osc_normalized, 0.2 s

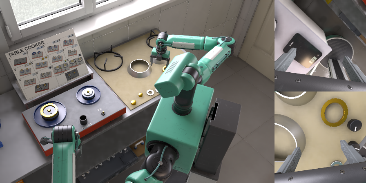R 314 -616 100, 0 1 -100, -100 -6 0, 92. L 406 310 323, 0 0 -100, 0 -100 0, 110. Base. Camera -18 764 1428, 22 -63 -75, -93 -36 3

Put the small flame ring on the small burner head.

[-0.162, -0.218, -0.057, 0.001, -0.003, 0.015, -0.68, 0.000, -0.002, 0.000, 0.000, 0.000, 0.000, -1.00, 0.000, 0.000, 0.000]
